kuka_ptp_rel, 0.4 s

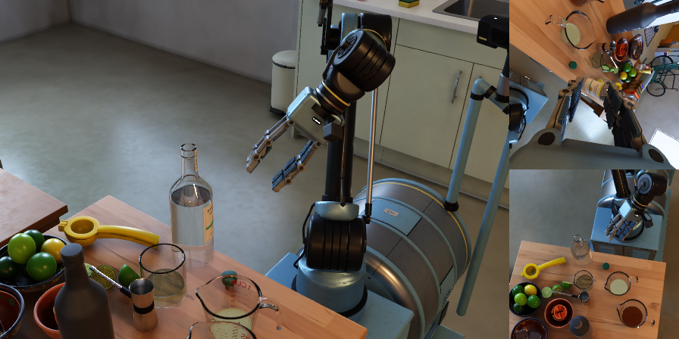R joints -30 -40 67 -38 79 2, 541 -13 260, 45 -43 -78, 38 -70 60, 48. Camera 1271 479 816, -69 -49 -54, -59 81 2

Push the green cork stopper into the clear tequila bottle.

PTP_REL {A1 18.83, A2 -3.24, A3 5.64, A4 14.59, A5 -13.25, A6 10.85}
GRIP(47.1)
